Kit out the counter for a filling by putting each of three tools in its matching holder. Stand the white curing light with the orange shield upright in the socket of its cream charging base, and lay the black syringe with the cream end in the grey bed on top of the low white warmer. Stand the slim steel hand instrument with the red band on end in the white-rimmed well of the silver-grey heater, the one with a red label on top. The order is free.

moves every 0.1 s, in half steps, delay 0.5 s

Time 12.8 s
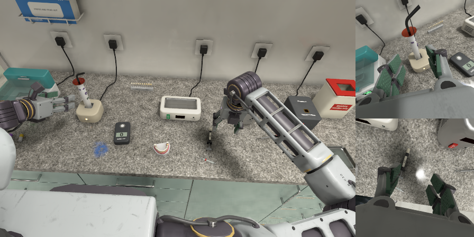C550 R548652373501599515599501488070e598612278 L395635384521553582597500476060e300591280

hold
hold
hold
hold
R500496498
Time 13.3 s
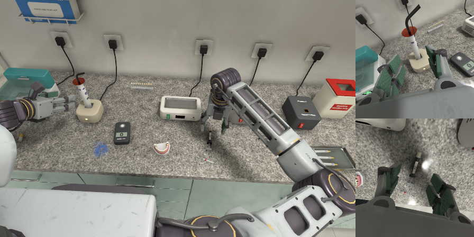C550 R540661378500600499599500484070e591618293 L395635384521553582597500476060e300591280

hold
hold
R500496498
hold
R500500498500500500462
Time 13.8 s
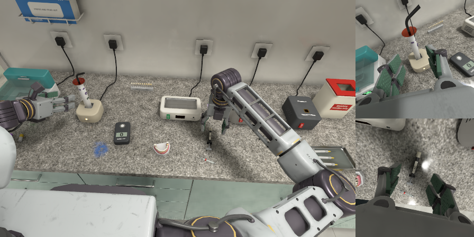C550 R540660378500600500599500484070e591618292 L395635384521553582597500476060e300591280

R500522500
R499546504
R499562504
R498568502
R500556500
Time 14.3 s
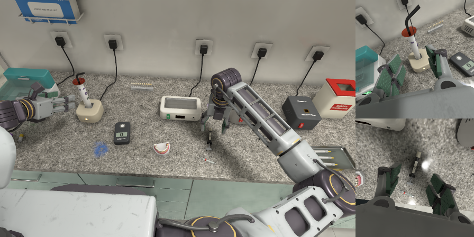C550 R540660378500600500599500484070e591618292 L395635384521553582597500476060e300591280

R500536498502500502500
R500516498
hold
R500498498
R500498498500500500468
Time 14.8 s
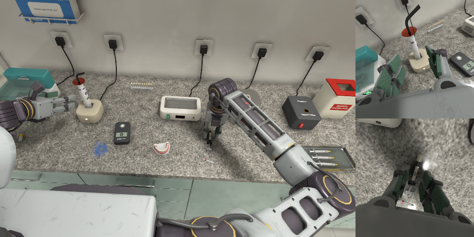C550 R540673380500600499599500484032e590622292 L395635384521553582597500476060e300591280

hold
hold
hold
hold
hold
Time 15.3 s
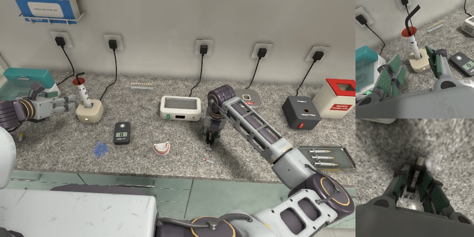C550 R540679380500600500599500484032e590623291 L395635384521553582597500476060e300591280

hold
hold
R496476503500508500500
R491454508500518500500
R486436515500528500500
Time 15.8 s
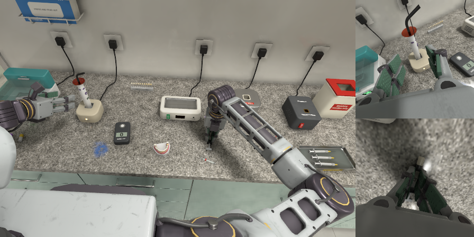C550 R540679380500600500599500484011e590623291 L395635384521553582597500476060e300591280

R483430519500536500500
R480440524500538500500
R476456528500538500500
R473472533500538498500
R470484536500538498500
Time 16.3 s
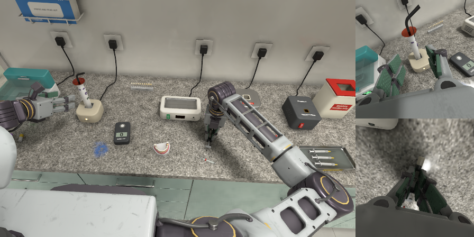C550 R539674381499600500598501478011e589623293 L395635384521553582597500476060e300591280

R468492536500538500500
R468490536500540500500
R470490536500538500500
R470490536502538500500e468492540
R468492536502538500500e468486540
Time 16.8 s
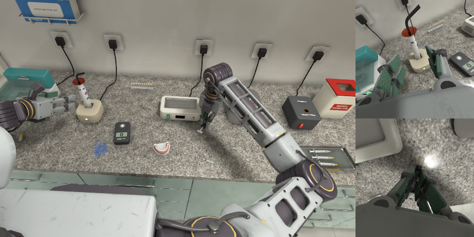C550 R533661388500600500584500446011e583623302 L395635384521553582597500476060e300591280

R470490536502538500500
R470490536500538500500
R470492538502538500500
R468492538502538500500
R470490536502538500500
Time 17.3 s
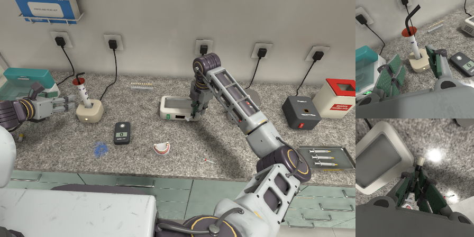C550 R525659399500600499559500419011e574624313 L395635384521553582597500476060e300591280

R469490534502536500500
R473492531500534500500
R480492524500526500500
R487494517502518500500
R493496507502510500500
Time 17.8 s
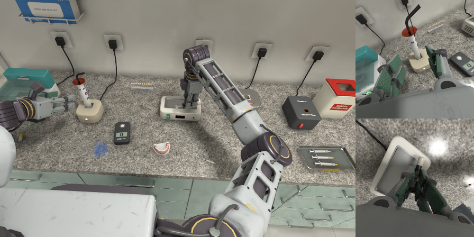C550 R516658409500600500526500403011e564623323 L395635384521553582597500476060e300591280

hold
hold
hold
R502496498
hold
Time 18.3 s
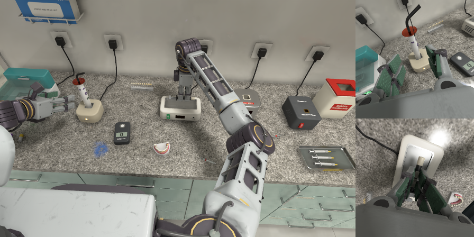C550 R510656418500600500498500400011e555621330 L394635384521553582597500476060e300591280

hold
R501496496
hold
hold
hold
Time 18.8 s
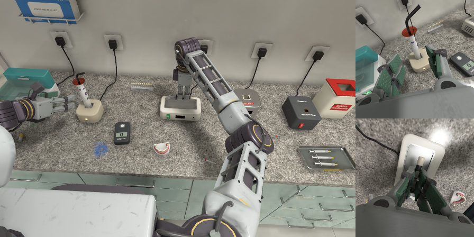C550 R509656418500600500497500400011e554621330 L395635384521553582597500476060e300591280

R502514498
R500530498
R500536498500498500500
R500534498
R502528498
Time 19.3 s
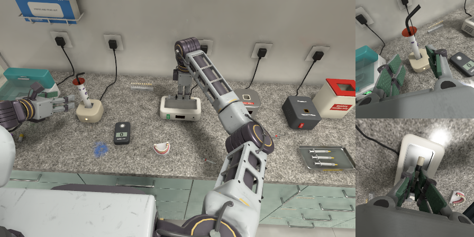C550 R509656418500600500497500400011e554621330 L395635384521553582597500476060e300591280

R502518498
R502506498
hold
hold
R502500498500500500516
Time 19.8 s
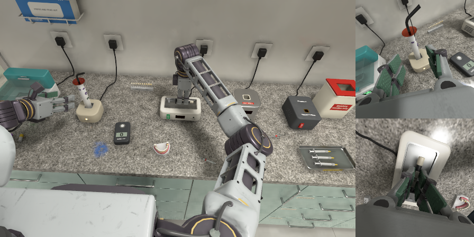C550 R509663418500600500498500400011e554623329 L395635384521553582597500476060e300591280

hold
hold
hold
hold
hold
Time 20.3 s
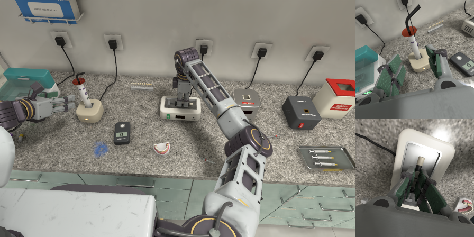C550 R509666418500600500498500400011e554624328 L395635384521553582597500476060e300591280

R500494498
R502478498
R503458495e495492507
R518444487
R532440476e531476491
R547446468e546468484
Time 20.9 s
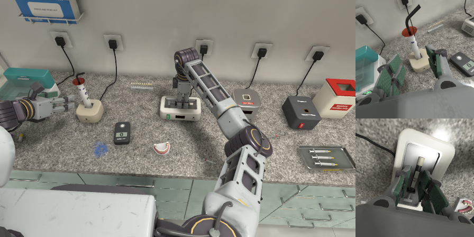C550 R509666418500600500498500400027e554624328 L395635384521553582597500476060e300591280

R551456465e549466479
R542468470e541468481
R527478481e525476490
R512490490e508492497
R503496495
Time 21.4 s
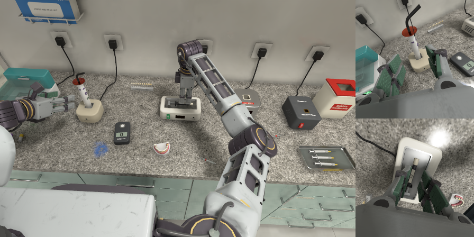C550 R512656415500600500498500400027e558621328 L394635384521553582597500476060e300591280

hold
hold
hold
hold
hold
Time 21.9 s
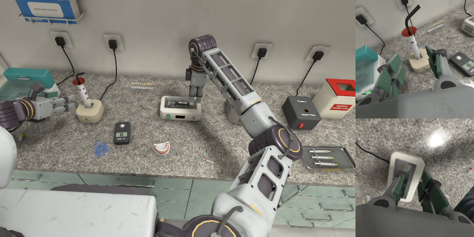C550 R521649409500600500498500400027e568615323 L395635384521553582597500476060e300591280

hold
R499498496
hold
R502498498
hold
R513494494500500502540
R532486488501498504540
R556476484501496506539
R576468479499494508500
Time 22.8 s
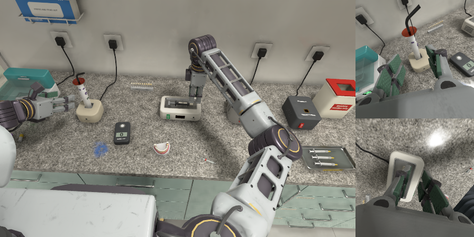C550 R521649409500600500498500400027e568615323 L395635384521553582597500476060e300591280

R589464474499494508500
R595466473499494508500
R595470473497494509500
R595474473498494511500
R595478473500494510500
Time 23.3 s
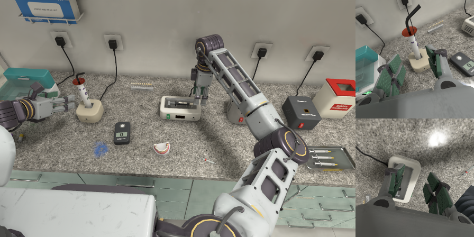C550 R528646408497600500499500400065e573614319 L395635384521553582597500476060e300591280

R599482473499494508500
R598488471499494508500
R597494471499494508500
R595498473499494508500
R595504473497494509500
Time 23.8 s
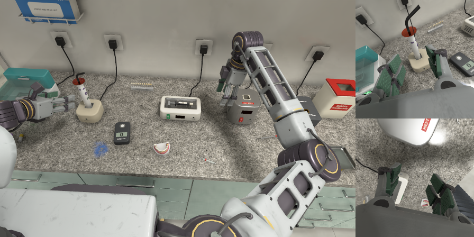C550 R553639401489599499505499400070e584610308 L395635384521553582597500476060e300591280

R595514472497494509500
R591524472499494508500
R587536473499494508500
R579550476499494508500
R570560480499494508500
